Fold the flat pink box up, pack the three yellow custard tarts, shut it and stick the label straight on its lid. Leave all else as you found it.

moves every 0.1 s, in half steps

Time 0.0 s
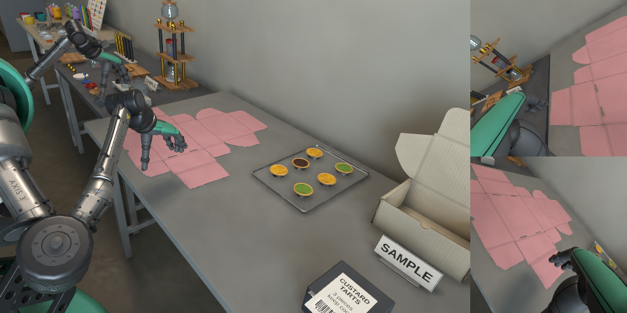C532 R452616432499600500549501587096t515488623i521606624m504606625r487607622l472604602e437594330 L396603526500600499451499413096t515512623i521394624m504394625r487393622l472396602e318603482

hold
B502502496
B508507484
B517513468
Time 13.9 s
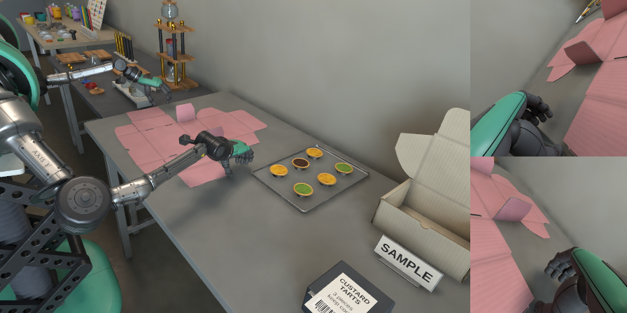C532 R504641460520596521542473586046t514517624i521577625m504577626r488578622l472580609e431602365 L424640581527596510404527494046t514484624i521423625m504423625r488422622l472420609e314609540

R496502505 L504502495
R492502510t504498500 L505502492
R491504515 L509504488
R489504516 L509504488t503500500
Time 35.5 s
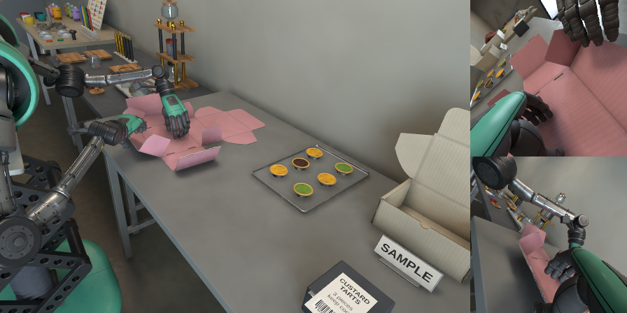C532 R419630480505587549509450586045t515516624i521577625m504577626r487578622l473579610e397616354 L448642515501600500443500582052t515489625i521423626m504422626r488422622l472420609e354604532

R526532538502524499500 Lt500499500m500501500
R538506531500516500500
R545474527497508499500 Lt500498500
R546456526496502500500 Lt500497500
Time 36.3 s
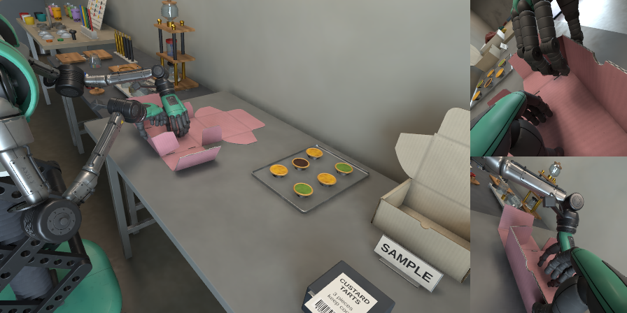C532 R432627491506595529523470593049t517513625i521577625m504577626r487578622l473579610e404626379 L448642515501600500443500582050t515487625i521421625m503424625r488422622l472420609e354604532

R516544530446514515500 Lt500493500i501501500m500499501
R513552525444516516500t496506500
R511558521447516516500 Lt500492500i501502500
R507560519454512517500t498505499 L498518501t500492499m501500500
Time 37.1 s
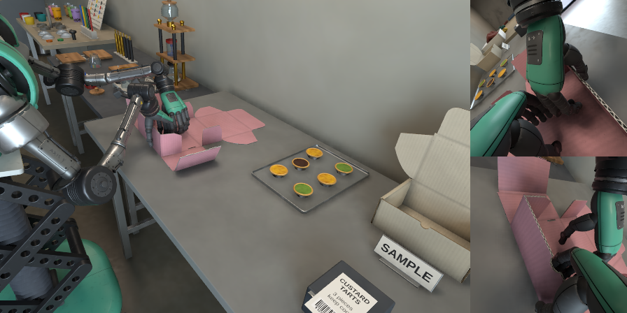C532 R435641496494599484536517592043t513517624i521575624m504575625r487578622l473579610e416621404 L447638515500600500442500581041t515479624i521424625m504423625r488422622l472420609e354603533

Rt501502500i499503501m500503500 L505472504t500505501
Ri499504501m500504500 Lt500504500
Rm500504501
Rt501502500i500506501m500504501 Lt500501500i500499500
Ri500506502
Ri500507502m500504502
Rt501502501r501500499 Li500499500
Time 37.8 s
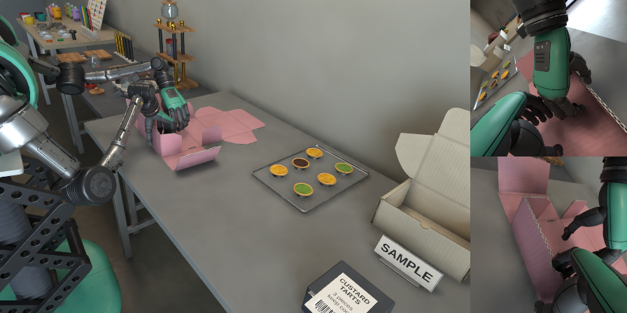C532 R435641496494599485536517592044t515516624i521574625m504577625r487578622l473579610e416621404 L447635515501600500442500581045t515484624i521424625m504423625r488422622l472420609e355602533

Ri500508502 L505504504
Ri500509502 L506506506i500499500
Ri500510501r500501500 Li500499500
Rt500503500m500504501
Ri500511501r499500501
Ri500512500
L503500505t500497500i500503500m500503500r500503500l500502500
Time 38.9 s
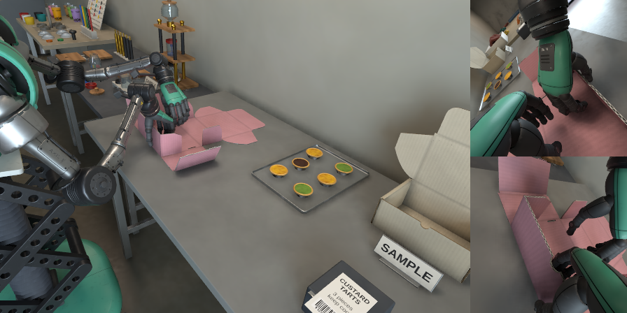C532 R435641496494599485536517592044t515517624i521575625m504577625r487578622l473579610e416621404 L448631518503600502443500582036t515479624i521428625m504428625r488427622l472424609e354600536

R503530501i500515501 L501426570512504481500t500499500i500501500m499500500
L506440578510504482500t501491498i500505499m500503499
R504530502i500516501 L513468593507502481500t500498500i500501500m500501500
Rt500501501 L522494604506500480500t500495499i500503500m500502500
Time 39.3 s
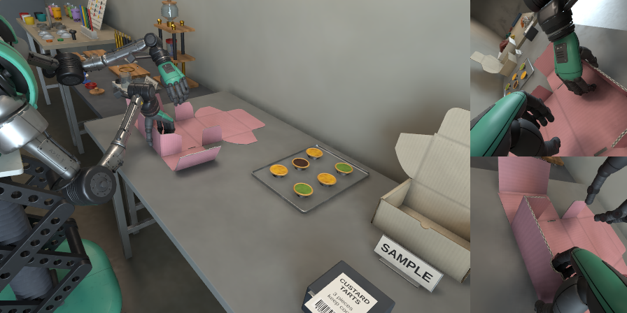C532 R435641496494599484536517592044t515517624i521575625m504577625r487578622l473579610e416621405 L448616535518598510445502583025t516472624i521433625m504432625r488431622l472429609e352595541

Ri500517501m500504503 L527514605505500478500t501488497i500507498m500504499
L528528595505500481500t500502500i500499500m500500501
Ri500518501 L529552562503500486500m500499501
R502532499490502504500m500505502 L530570533502498492500t499508502
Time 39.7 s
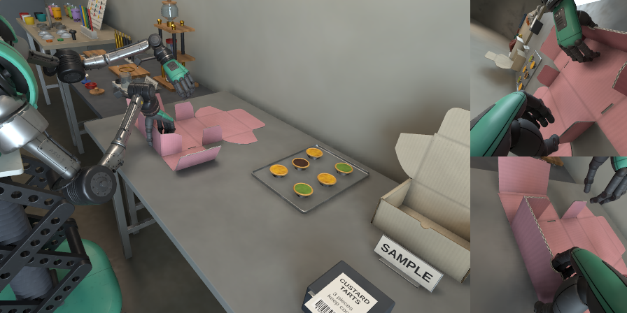C532 R435641497494599485536516592045t515516625i521575625m504577625r487578622l473579610e417621405 L453619551530594513445506583020t516469623i521435625m504433625r488431622l472429609e352594542

Rt501502500i501518500 L528578511m500499500
L526574505
Ri501519500 L521558504
Rt500502500 L515540505
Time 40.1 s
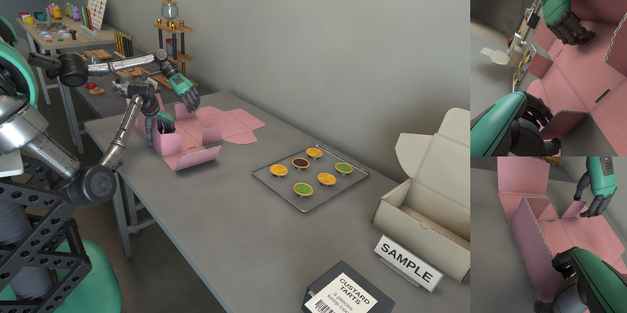C532 R435641497494599485536516592045t515516625i521575625m504577625r487578622l473579610e416621405 L458634553532594514445507583028t515475624i521432625m504431626r488431622l472429609e356596538

Ri501520500 L509520504
hold
Rm500506502
R502532499i501521500
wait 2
Rt500502499i501521499
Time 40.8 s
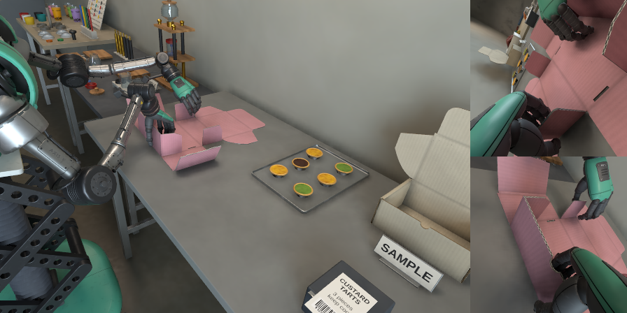C532 R435640496494599485536517592045t515517625i521576625m504577625r487578622l473579610e416621405 L459636553533594514445507583028t515475624i521432625m504431626r488431622l472429609e357596537

Ri501522499 L504506507
hold
Rt499500500
hold
Rm499506501
hold
Rt499500500 Lt500495500i500504500m500506500r500505500l500505500
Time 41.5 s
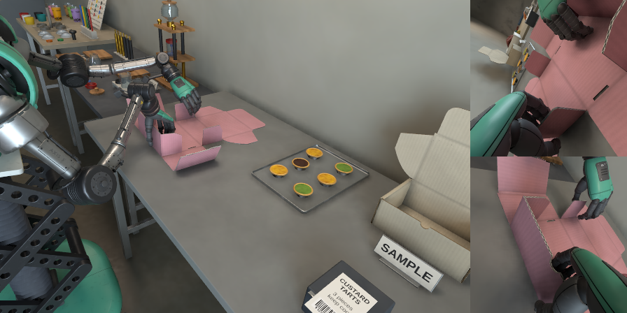C532 R435640497494599484537517592046t515517624i521578625m504577625r487578622l473579610e417621405 L459637554533594514445507583028t515475624i521432625m504431626r488431622l472429609e357596537

hold
Ri501519500 Lt500495500i500504500m500506499r500505500l500505500
Lt500496500i500504500m500506499r500505500l500505500
Rt500500501 Lt500496500i500504500m500505500r500505500l500505500
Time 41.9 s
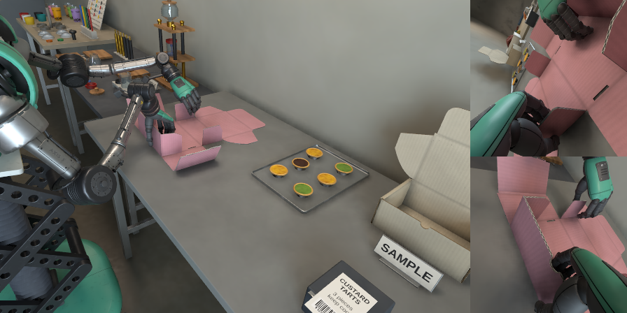C532 R435640497494599484537517592046t514517624i521578625m504578625r487578622l473579610e417621405 L459637554533594514445507583016t515469624i521437625m504439625r488438622l472435609e357596537

Lt500496500i500505500m500504500r500505500l500506500
Lt500496500i500505500m500505500r500505500l500506500
Rt501501500i501518500 Lt500496500i500505500m500505500r500505500l500506500
Rm500505501 Lt500495500i500505500m500505500r500505500l501506500
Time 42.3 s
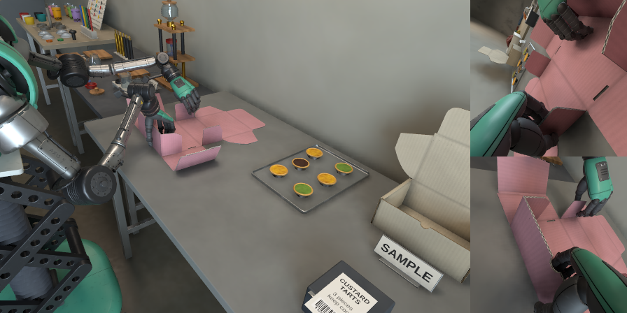C532 R435640496494599485537517592048t515515625i521578625m504578625r487578622l473579610e416621405 L459637554533594514445507583005t515464625i521443625m504445625r488444622l472443609e357596537

Ri501517501 Lt500495500i500505500m500504500r500505500
Lt499500500i500505500
Rt500502500 Lt501490496i500504498m500503498r500504500l500503500
Rm500503501 Lt502479492i499508496m500505497
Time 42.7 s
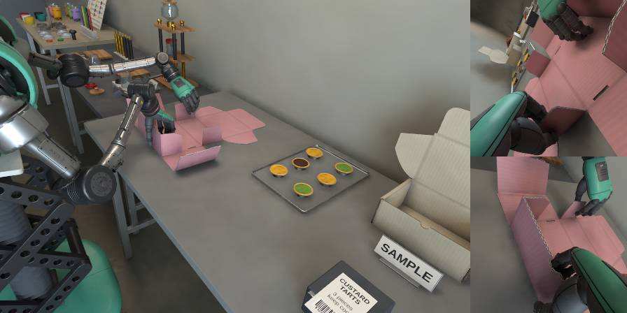C532 R435640497494599485537516592048t515516625i521577626m504580626r487578622l473579610e416621405 L459637554533594514445507583000t515463625i521448626m504448626r488449622l473447609e357596537

Rm500502501 Lt503471487i499512494m501507496
Rm500501501 L501502502501502497500t503474488m501508496
L498496497503502493500t503474488i499514494m501510495r500501500l500502500
Rm500501501 L489488490506502487500t503475488
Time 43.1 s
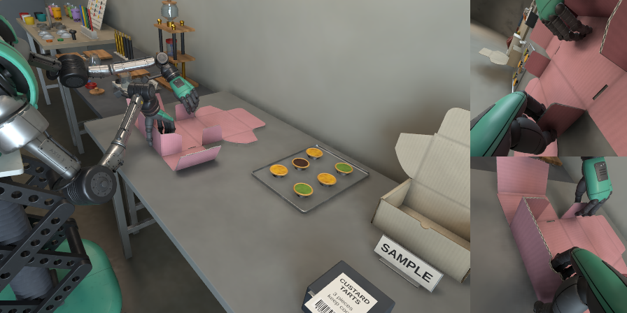C532 R435640497494599485537516592047t515516625i521577626m504579626r487578622l473579610e416621405 L458636554535593515446507584000t515459624i522447625m504447626r488451622l472449610e355597537

Rt499502500m500501501 L478480483511502479500
Ri502518499m500500501 L468478478517504473500
L462478472520506471500
L458484470520506471500
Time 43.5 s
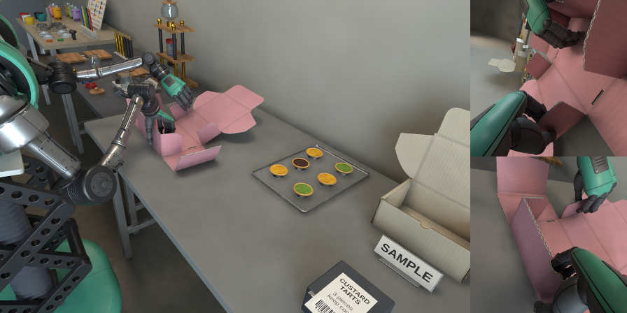C532 R435640497494599485537516592047t515516625i521577626m504579626r487578622l473579610e416621405 L455631551548585523448507585000t514459624i522447625m505447625r488452622l472451610e341605539

Ri501518499 L455490469520504471500
Rm500499501 L456498471520502471500t506475488e409526497
L458506470520502471500
L458512470520502471500
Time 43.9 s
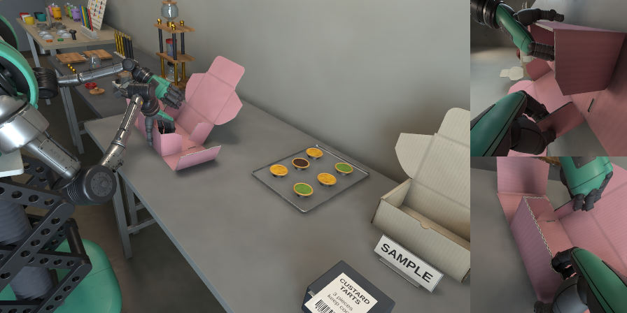C532 R435640497494599485537516592048t515516625i521580625m504579625r487578622l473579610e416621405 L447628546565568534450504587000t513459624i522447625m505447625r488452622l472451610e324610539

Rt500502499i501515500m500498500 L461518470521500473500t507475488i498515493
Ri501514500 L468520475520494479500
Rt500504500i500504501r500496500l500497500 L479518480516486483500t508475488m500510495r501504498
Rt500508500i500498501 L490514483510478489500
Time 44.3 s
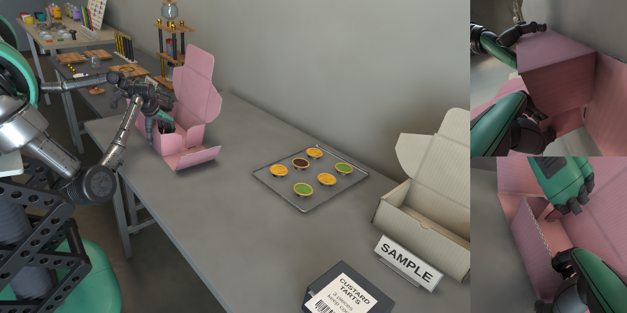C532 R435641497494599485537516592046t515517624i521579625m504578625r487577622l473579610e416621405 L440629541575547546447500585000t514459624i522447625m504447625r488452622l472451610e311614534

Ri500497501 L499510487505472492500
Ri500497500 L503506493502472496500
L502506496501476497500
Rt500503500i500498500 L502504499500484500500
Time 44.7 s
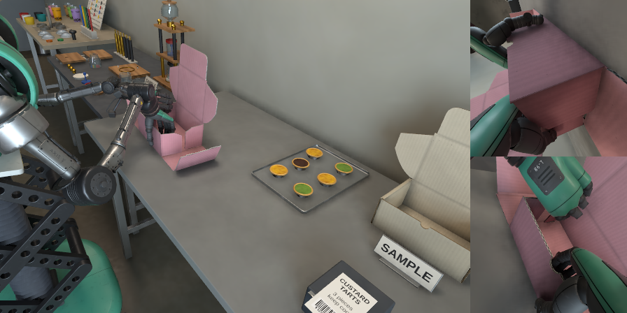C532 R435641497494599486537515592043t515520624i521579625m504577625r487574622l473576610e416621405 L440629540568542560434500575000t514460624i522447625m504447625r487451622l472451610e311622522

Rt500501500i500499501 L500506500500492500500
Rm500501500 L500506500
Rt499500500i500500501
hold
Rt500501500 Lt508474488i498513494r501506497
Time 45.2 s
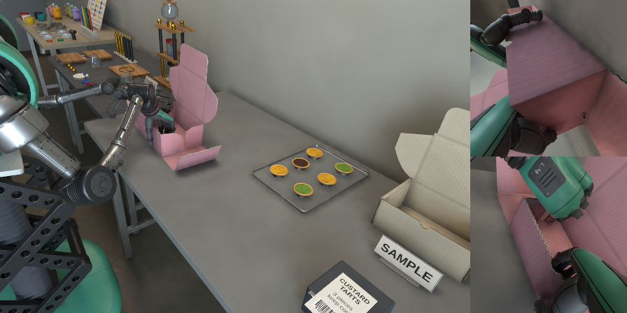C532 R435641497494599486537516592046t515517624i521579625m504577625r487574622l473576610e416621405 L440629540566542562432499573000t514460624i522448625m504447625r487450623l472451610e311623521

Rt500501500 L502508499501498497500
Rt500501500 L502512499504498495500
L501518502506496491500
Rt500504500 L501524502508496490500
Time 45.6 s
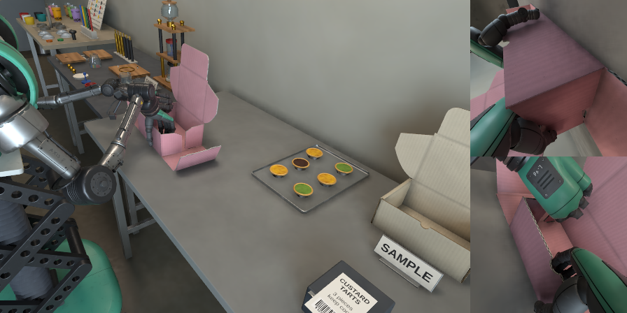C532 R435641497494599485537516592047t515516624i521579625m504578625r487574622l473576610e416621405 L440629540567539563432500573000t514460624i521448625m504447625r488454621l472451610e311623520

Rt500505500i500499500 L503528501508496490500
Rt500506500 L502530499506498491500t504473487m501509496r500501500
Rt500504500 L503530498
hold
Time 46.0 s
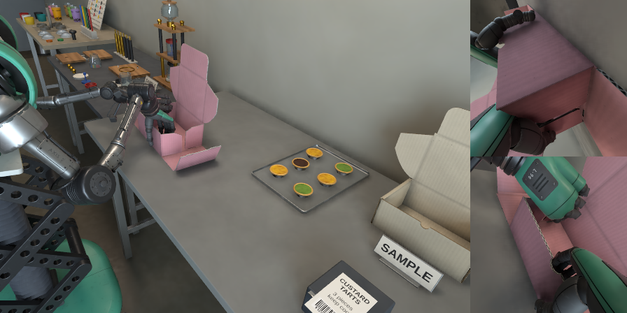C532 R435641497494599485537516592045t515519624i521579624m504578625r487574622l473576610e416621405 L439630540570534563433500574000t512460624i521448625m504447626r488456620l472451610e309622521

Rt500502500 Lr500499500
hold
Ri500499501
hold
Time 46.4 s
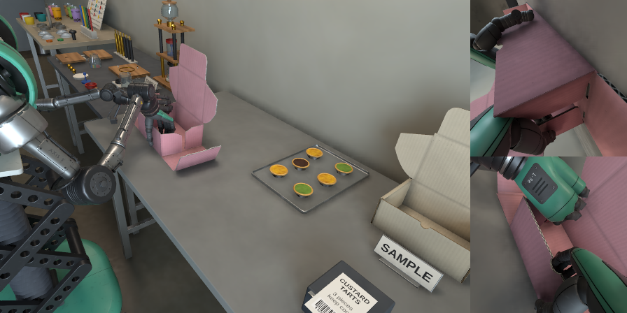C532 R435641497494599485537516592045t515519624i521579625m504578625r487574622l473576610e416621405 L440630539569533564432501573000t512459623i521447625m504446626r488456620l472451610e309624519

R501524494489496505500t500501500r500501500
R501510490489490505500t500499500r500503500l500502500
R499484487492484502500t500496500m500501500r500505500l500505500
R498450482497478502500i501498500r500505500
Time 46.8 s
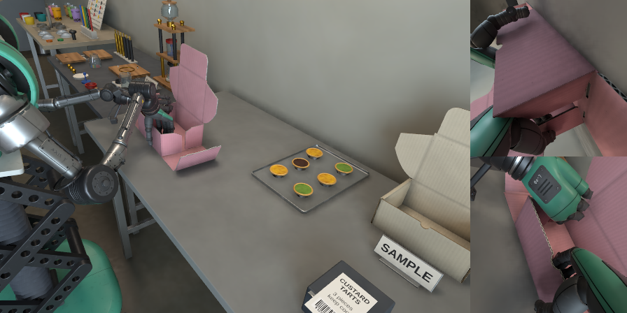C532 R434638495495598482530518594047t515517624i521579625m504579625r487578622l473580610e418621405 L440630540569533564432501573000t512459623i521447625m504446626r488456620l472451610e309624518

R499414484504480500500
R499400487512490497500
R510408482520502495500
R528428473522512494500
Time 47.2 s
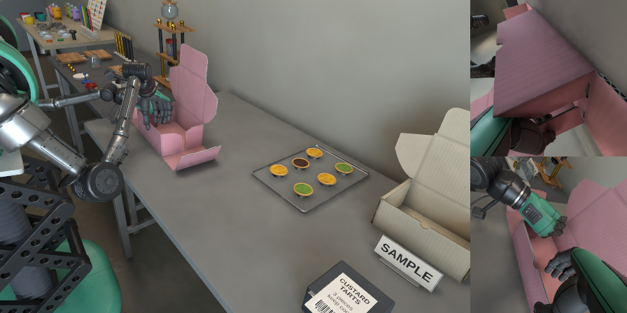C532 R435619491499600493526507596049t515515624i521579625m504579625r487580622l473581610e421618404 L440630540569533564432501573000t512459623i521447625m504446626r488456620l472451610e309624518

R555456459522520494500 L501524502
R576482448519526493500
R591498442519528493500 L498524501
R595502437518530491500 L498524501
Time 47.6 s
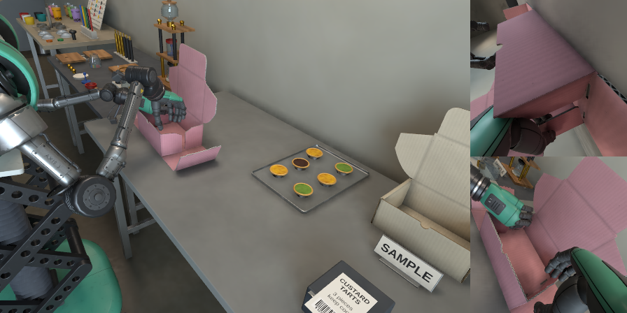C532 R451615481503600507542492590049t515515624i521579625m504579625r487580622l473581610e421619393 L439630539569533564432501573000t512459623i521447625m504446626r488456620l472451610e309624518

R597502436518532491500 L498524501
R595500437516534492500
R595498437517534494500 L498524501
R592498436517536494500
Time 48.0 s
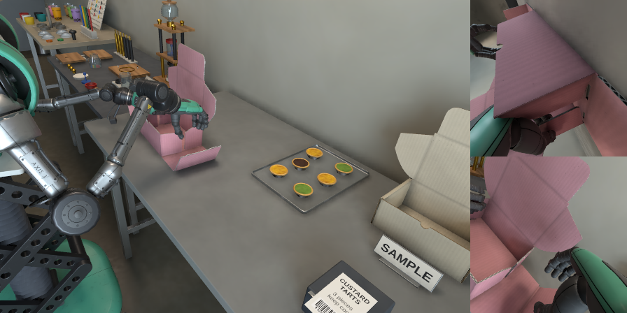C532 R467614470510598517559480578049t515515624i521579625m504579625r487580622l473581610e417620381 L439630539569533564431501573000t512459623i521447625m504446626r488456619l472451610e308624518

R585506432521540496500
R573520427527544498500e439524474
R553540437530544503500e419530482
R528560457533538508500e410532494
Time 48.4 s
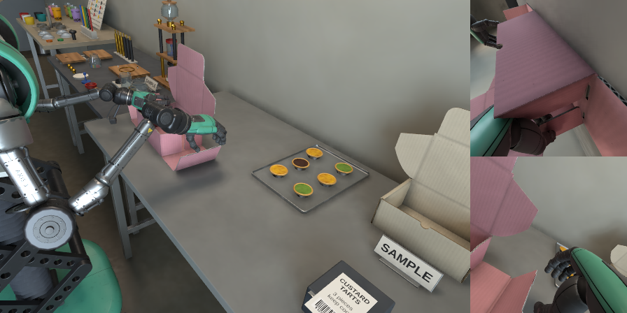C532 R483619455518593533580467550049t515515624i521579625m504579625r487580622l473581610e406624376 L439630539569533564431501573000t512459623i521447625m504447626r488456619l472451610e308624518

R507572484533526512500e412526502
R490584511534514517500
R485582526530506519500
R483580527525502518500
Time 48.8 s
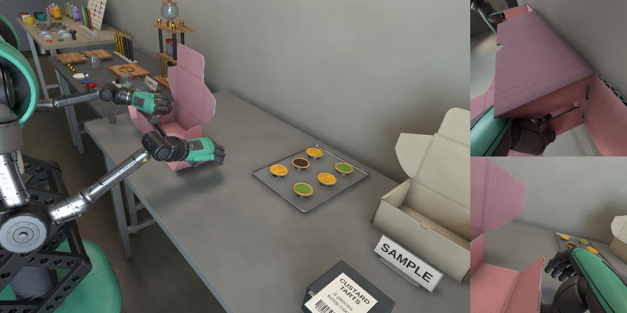C532 R481634458511585552588468534049t515515624i521579625m504579625r487580622l473581610e391628377 L439630539569533564431501573000t513459623i521447625m504446626r488456619l472451610e308624518

R487566524517500513500
R487548524510500505500
R486526527504500502500
R483512529
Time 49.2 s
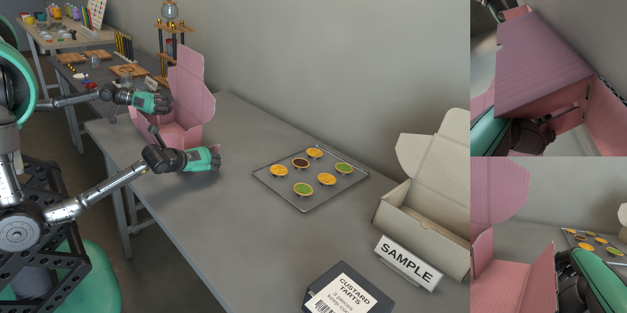C532 R478641462508581557590469532045t516519623i521579625m504579625r487580622l473581610e386629379 L439630539569533564431501573000t513459624i521447625m504447626r488456619l472451610e308624518

R485508528t499495501e499502503
R489504523t498493501e506498491
R493498516t498492501e508498490
R496490509t498490501e505498497
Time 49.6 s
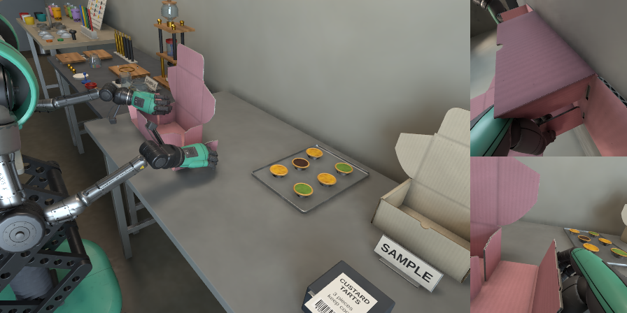C532 R476640465507582557590469532046t514519624i521579625m504579625r487580622l473581610e387629378 L439630539569533564431501573000t513459624i521447625m504447626r488456619l472451610e308624518

R498474508504500502500e506500501
R496456509508498505500t501492501e509500506
R495444515511500507500t503495500
R489444521512500509500t504497500
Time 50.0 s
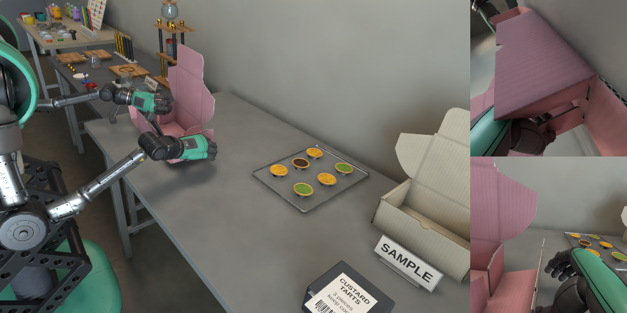C532 R475631467505579562591471531054t511510624i521579625m504579625r487580622l473581610e388629379 L439630539569533564431501573000t513459623i521447625m504447626r488456619l472451610e308624518

R489452523512500509500t505499500
R489468521510500508500t506500500
R496480509t507500500
R507490496497500499500t506501500
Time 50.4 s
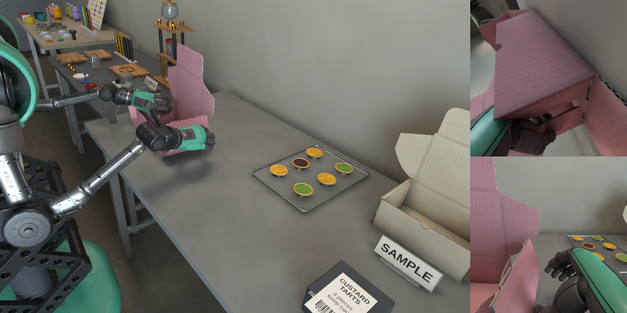C532 R473625470501575566592473529053t515511624i521579625m504579625r487580622l473581610e389630382 L439630539569533564431501573000t513459623i521447625m504447626r488456619l472451610e308624518

R518504480491500494500t505501501
R525526468485500491500t503502501
R522550470485500491500
R514568484489500493500t501502500
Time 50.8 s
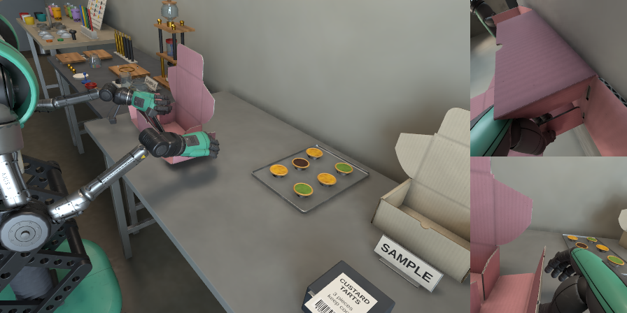C532 R477631464506581559590470532051t518513625i521579625m504579625r487580622l473581610e390629378 L439630539569533564432501573000t513459623i521447625m504446626r488456619l472451610e308624518

R504568500492500495500t498501499
R498552508t497501499
R496532509
hold
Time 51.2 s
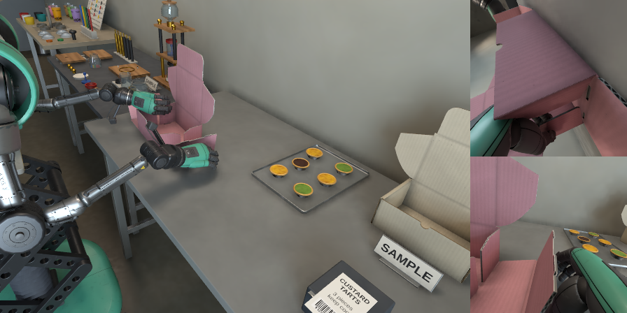C532 R476640465507582557589469533050t516514624i521579625m504579625r487580622l473581610e387629377 L439630539569533564431501573000t513459623i521447625m504446626r488456619l472451610e308624518

Rt499500500
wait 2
R495504510
R488506519t498499500
R478502532500494500500
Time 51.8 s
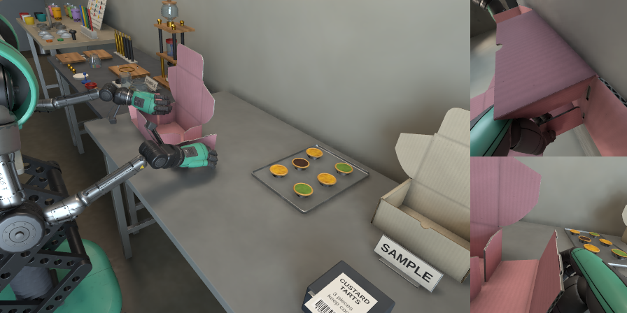C532 R475640466507582557589469533049t515516624i521579625m504579625r487580622l473581610e386629378 L439630539569533564431501573000t513459623i521447625m504446626r488456619l472451610e308624518

R474492542502486499500
R473470545506472499500
R474448546510458496500t500499500i500499500
R475438548510448494500t501500500
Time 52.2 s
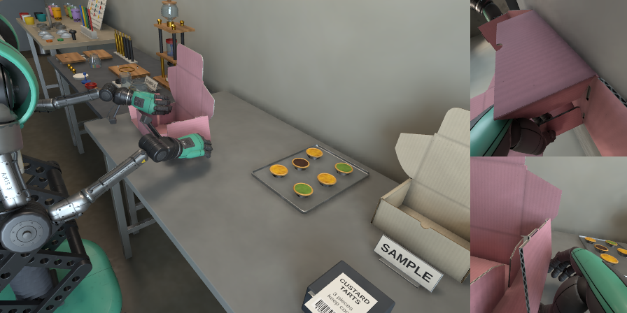C532 R469634474498580561582466546051t514514624i521580625m504579625r487580622l473581610e393628376 L439630539569533564431501573000t513459623i521447625m504446626r488456619l472451610e308624518

R474442553512444488500
R473450556513442483500e577474495
R476460557516440476500i501499500e568478515
R479470550515440467500i501500501e558482525
